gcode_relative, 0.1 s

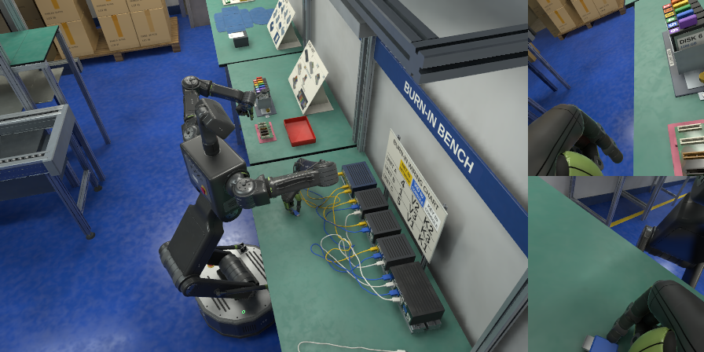R 292 -177 15, -2 -30 -95, -100 6 0, 7, tips 16 29 125, 16 58 125, 7 44 68, -9 40 61, -21 40 55. L 427 405 171, 17 0 -99, 1 -100 0, 9, tips 15 -30 124, 15 -64 125, 6 -43 74, -10 -41 66, -21 -39 60. Base. Camera -420 -1200 1498, 35 62 -70, 83 -55 -8

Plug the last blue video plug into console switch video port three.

T1 G91 G1 X0.5 Y0.9 Z3.5 A0.0 B0.0 C0.0 S0.0
T1 M100 (thumb) 0.5 2.7 -1.5
T1 M100 (index) 0.6 -2.4 -2.0
T1 M100 (ring) -0.5 0.5 -1.5
T2 G91 G1 X0.0 Y0.0 Z0.0 A0.0 B0.0 C0.0 S8.5
